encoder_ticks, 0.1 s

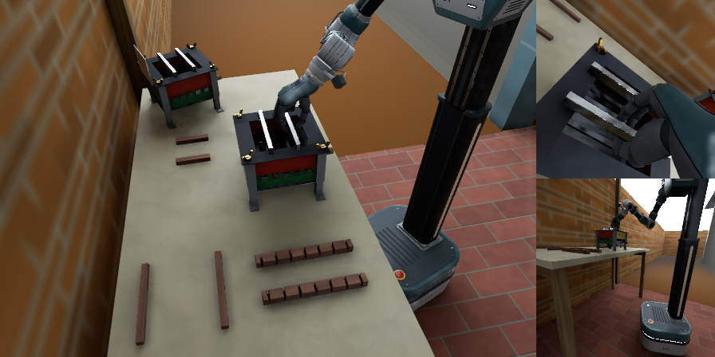R joints 19 29 -41 118 -1 -94 64, 492 -116 986, 5 -1 -100, 93 -37 5, 20, tips 15 29 124, 23 65 126, 6 65 125, -10 40 63, -22 39 57. Torso joints 864. Base. Camera 963 609 1594, -34 -65 -68, -86 51 -4
2267,2376,1586,3385,2036,979,2781,20,15,29,124,23,65,126,6,65,125,-10,40,63,-22,39,57,864,0,0,2048

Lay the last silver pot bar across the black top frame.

2272,2377,1589,3392,2041,970,2777,28,15,23,124,23,71,126,7,71,126,-10,40,64,-21,39,59,864,0,0,2048
